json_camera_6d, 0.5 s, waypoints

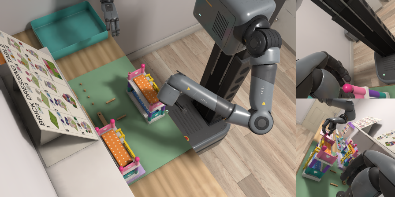R -162 -328 1529, 2 76 65, 22 63 -74, 22, tips 17 28 123, 25 66 124, 6 66 124, -13 40 66. L 84 -11 1409, -29 37 88, -47 75 -47, 23, tips 16 -27 124, 25 -66 124, 6 -67 124, -13 -42 57. Base. Camera 1415, 6 -50 -86
{"right": {"position": [-0.162, -0.328, 1.529], "rotation": [0.975, -0.156, 0.159, 0.222, 0.632, -0.742], "gripper": 0.022, "thumb": [0.017, 0.028, 0.123], "index": [0.025, 0.066, 0.124], "middle": [0.006, 0.066, 0.124], "ring": [-0.013, 0.040, 0.066]}, "left": {"position": [0.084, -0.011, 1.409], "rotation": [0.836, 0.548, 0.040, -0.469, 0.749, -0.468], "gripper": 0.023, "thumb": [0.016, -0.027, 0.124], "index": [0.025, -0.066, 0.124], "middle": [0.006, -0.067, 0.124], "ring": [-0.013, -0.042, 0.057]}, "base": [0.000, 0.000, 0.000]}

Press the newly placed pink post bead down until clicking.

{"right": {"position": [-0.162, -0.328, 1.529], "rotation": [0.975, -0.156, 0.159, 0.222, 0.632, -0.742], "gripper": 0.022, "thumb": [0.017, 0.028, 0.123], "index": [0.025, 0.066, 0.124], "middle": [0.006, 0.066, 0.124], "ring": [-0.013, 0.040, 0.067]}, "left": {"position": [0.084, -0.015, 1.402], "rotation": [0.864, 0.500, -0.065, -0.469, 0.749, -0.469], "gripper": 0.026, "thumb": [0.017, -0.026, 0.124], "index": [0.025, -0.068, 0.124], "middle": [0.006, -0.068, 0.124], "ring": [-0.013, -0.041, 0.066]}, "base": [0.000, 0.000, 0.000]}
